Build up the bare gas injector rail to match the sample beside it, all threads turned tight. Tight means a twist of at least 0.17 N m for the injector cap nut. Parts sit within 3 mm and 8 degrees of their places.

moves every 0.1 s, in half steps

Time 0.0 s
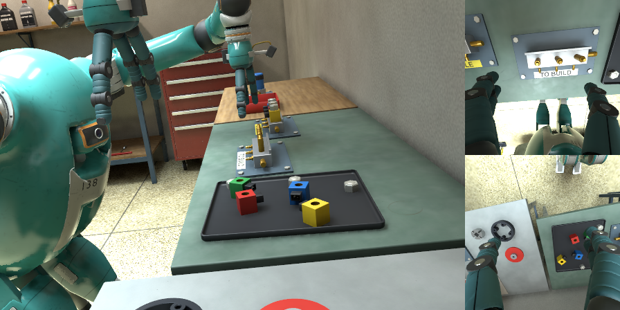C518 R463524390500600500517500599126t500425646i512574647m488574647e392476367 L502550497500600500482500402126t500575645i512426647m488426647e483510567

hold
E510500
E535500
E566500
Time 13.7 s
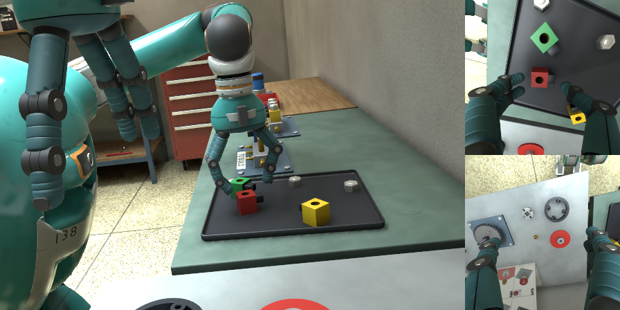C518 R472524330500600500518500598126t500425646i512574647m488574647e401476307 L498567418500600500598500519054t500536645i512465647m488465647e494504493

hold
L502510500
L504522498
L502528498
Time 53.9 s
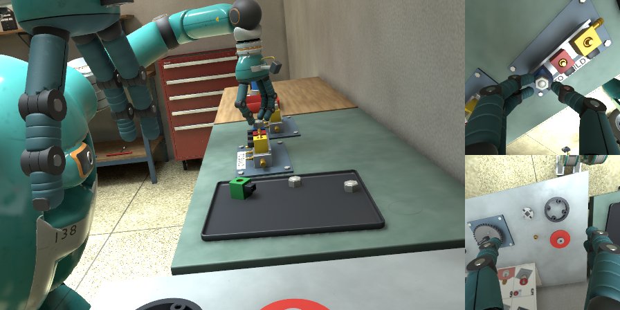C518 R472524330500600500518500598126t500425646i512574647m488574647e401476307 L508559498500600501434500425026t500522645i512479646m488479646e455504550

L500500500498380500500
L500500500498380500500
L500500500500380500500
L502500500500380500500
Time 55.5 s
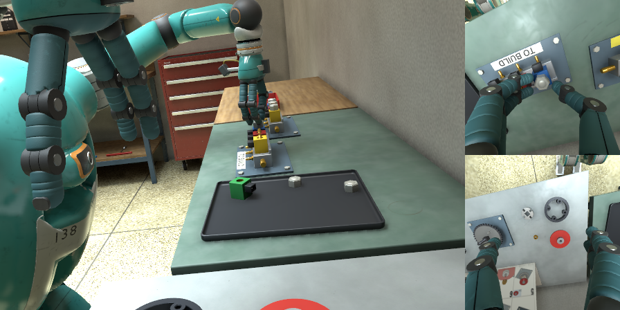C518 R472524330500600500518500598126t500425646i512574647m488574647e401476307 L508559499500600500535500594028t500523646i512479647m488478646e454504550

L500504500500380500500
L500508500500388500500
L500504500498430498500
L500502500500472498500
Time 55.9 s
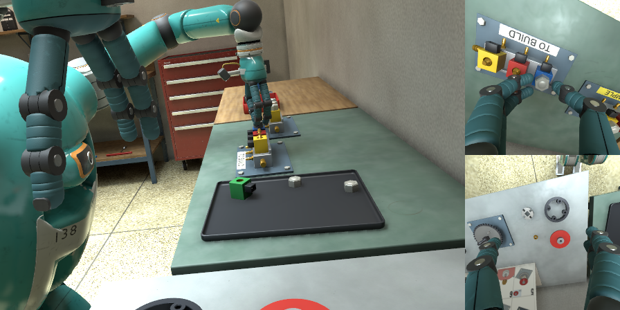C518 R472524330500600500518500598126t500425646i512574647m488574647e401476307 L508560499500600500472500596028t500523646i512479647m488478646e454504550

hold
hold
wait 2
L498502500
hold
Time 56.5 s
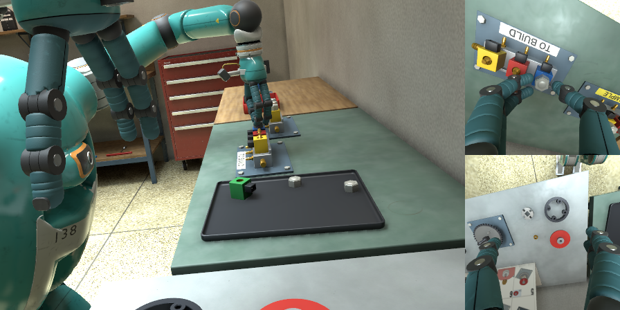C518 R472524330500600500518500598126t500425646i512574647m488574647e401476307 L508560499500600501471500596028t500523646i512479647m488478646e454504550

hold
hold
L500504500t500494500i500505500m500505500
L500508500498502500500
Lt500494500i500505500m500505500
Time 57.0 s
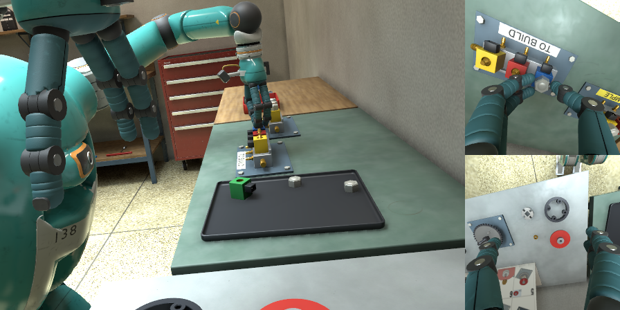C518 R472524330500600500518500598126t500425646i512574647m488574647e401476307 L508561499500600500472500596021t500519646i512482647m488481647e454504551

L500502500500504500500t500498500i500502500m500502500
L500500500500510500500t500491496i500507497m500507497
L500502500500520500500t500482491i500514494m500514494
L502500500500538500500t500477489i500516493m500517493
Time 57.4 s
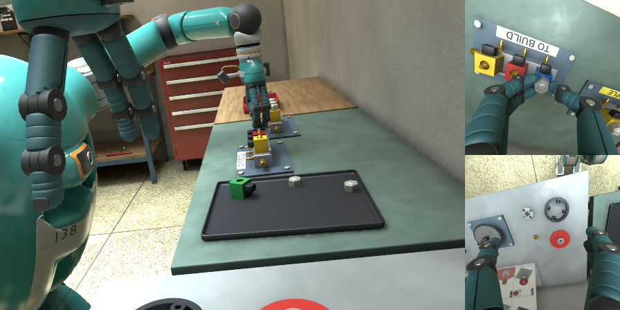C518 R472524330500600500518500598126t500425646i512574647m488574647e401476307 L508561499500600500479500598015t500516645i512485646m488483646e454504551

L502500500500560500500t500478489i500515494m500517493
L502500500500586500500t500478489m500518493
L502498498502606500500i500515494
L500498498502616500500t500478489
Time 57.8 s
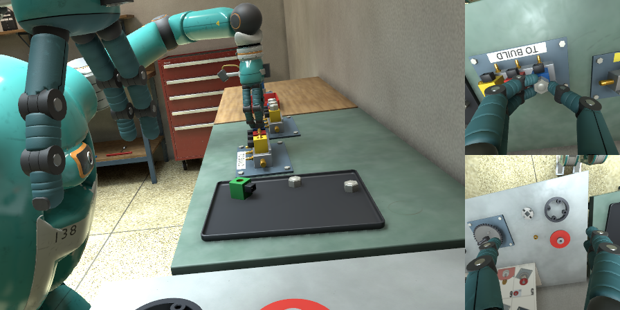C518 R472524330500600500518500598126t500425646i512574647m488574647e401476307 L508561499500600500537500593014t500516645i512486645m488484646e454505551

L500498498500618500500e500492496
L500498498500618500500
L500498498500620500500
L498498498502618500500
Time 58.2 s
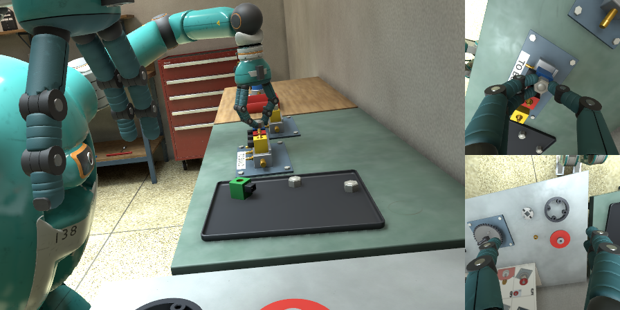C518 R472524330500600500518500598126t500425646i512574647m488574647e401476307 L509561499500600500595500531014t500516645i512486645m488484646e454504550

L498500498502618500500
L498498498500618500500
L498498500500618500500
L498500500500620500500
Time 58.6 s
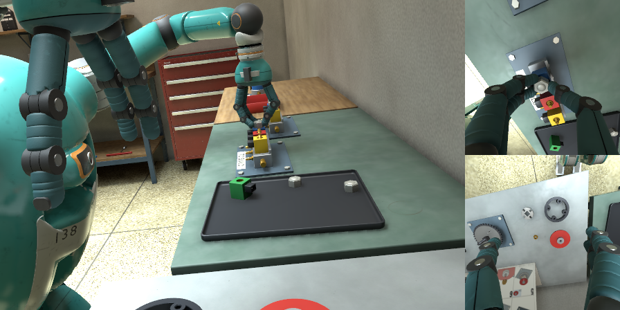C518 R472524330500600500518500598126t500425646i512574647m488574647e401476307 L509561498500600500585500448013t500516645i512486645m488484646e454505550

L496498500502620500500
L496498500502618500500
L498500502500618500500
L498498502500618500500e496494500
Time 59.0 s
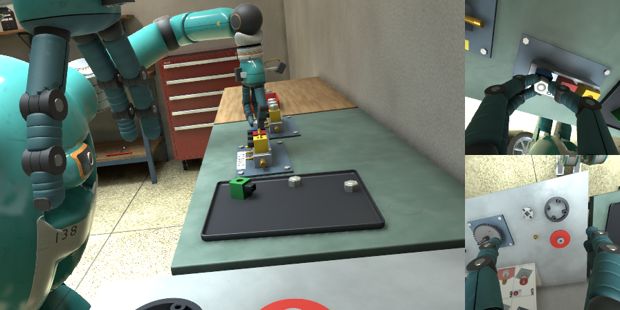C518 R472524330500600500518500598126t500425646i512574647m488574647e401476307 L509562498500600500515500401013t500516645i512486645m488484646e455505551

L498498502500620500500
L498498502500618500500
L498498502500616500500
L498498502502604500500
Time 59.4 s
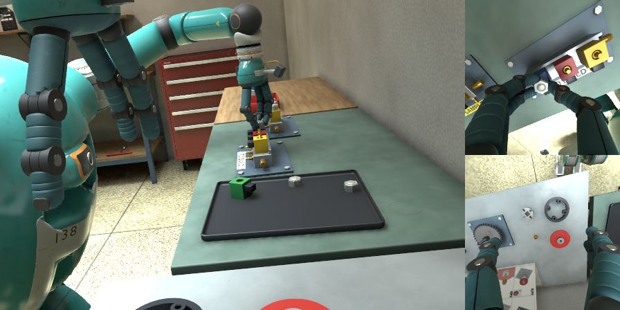C518 R472524330500600500518500598126t500425646i512574647m488574647e401476307 L508561498500600500434500425013t500516645i512486645m488484646e454505551

L500498504502592500500
L500498504500580500500
L500498502500570500500i500513495m500518492
L500498502500560500500
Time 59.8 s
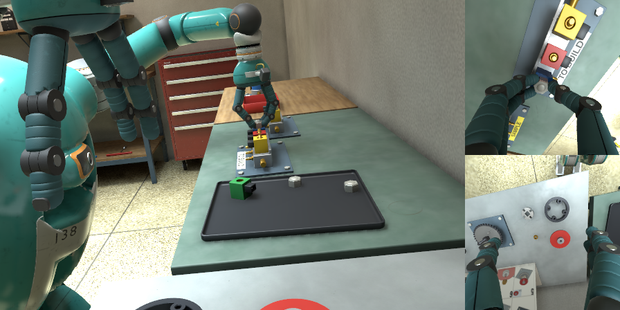C518 R472524330500600500518500598126t500425646i512574647m488574647e401476307 L508561498500600500403500475013t500515645i512487645m488484646e454505551

L500498504500550500500
L502498506500530500500
Lt500479490i500511496
hold
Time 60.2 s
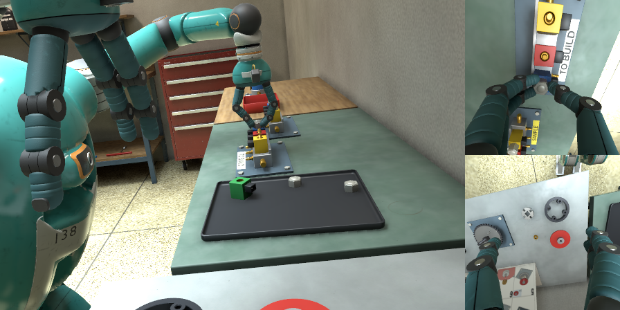C518 R472524330500600500518500598126t500425646i512574647m488574647e401476307 L508561498500600499400500498013t500516645i512488645m488484646e454505551

hold
L502498506t500489496i500505498m500509497
L502496506502500500500t500499500i500501500m500501500
Lt500501500i500499500m500499500
L502492504t500502500i500497500m500497500
L502468500500492500500t500503499i500496499m500496499
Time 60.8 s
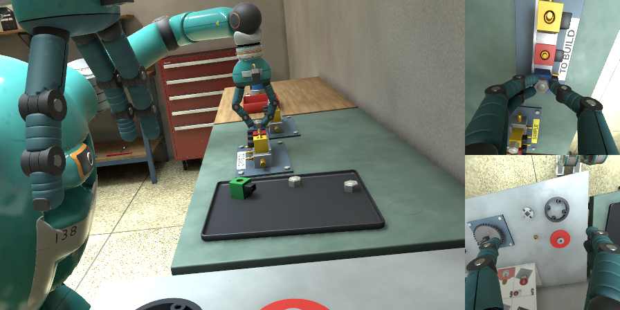C518 R472524330500600500518500598126t500425646i512574647m488574647e401476307 L508561498500600500400500498018t500519646i512485646m488482646e454505551

L503446488500478500500t500506499i500492500m500493500e511484489
L509452461500446500500t500506500i500492501
L515470435500412500500i500493501
L517488421500394500500
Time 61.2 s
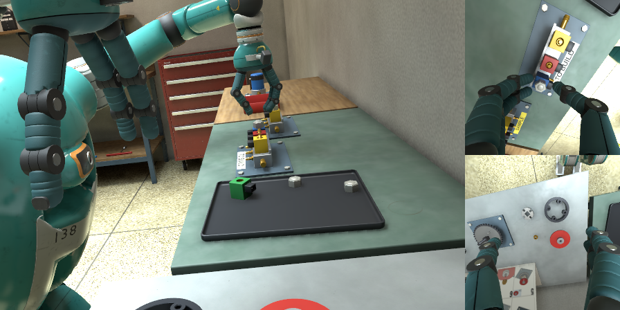C518 R472524330500600500518500598126t500425646i512574647m488574647e401476307 L510551491500600500408500461031t500525645i512477646m488476646e461503546

L517496419500390500500t500501500
L517504419498386500500t500501500e556496450
L518510421498386500500e553492446
L519516419500386500500e551496446
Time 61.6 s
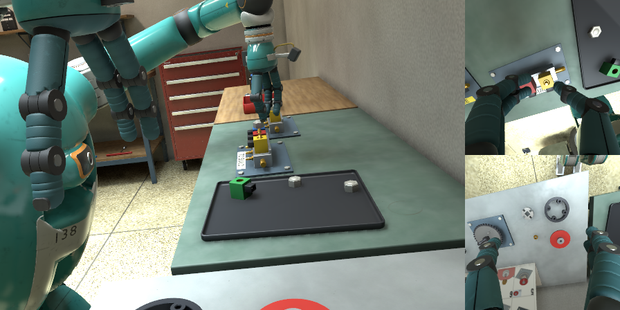C518 R472524330500600500518500598126t500425646i512574647m488574647e401476307 L513552473500600500465500406033t500526645i512475646m488476646e473502536

L519520417500384498500e551498440
L517526415500382498500e547498438
L519530415500380500500e546498432
L519532415498380500500
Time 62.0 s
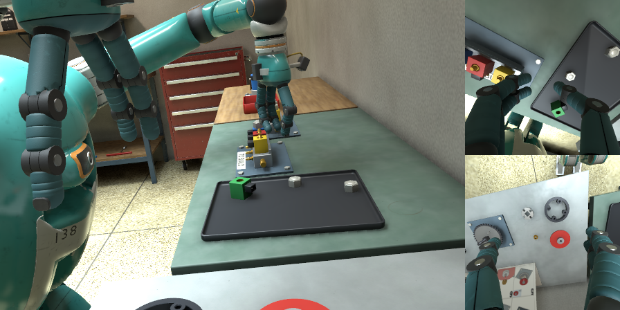C518 R472524330500600500518500598126t500425646i512574647m488574647e401476307 L517557455499600501549501413033t500526645i512475646m488476646e484502522

L519532417498382498500
L514536431500400498500
L510542451500428500500
L506532474498460500500
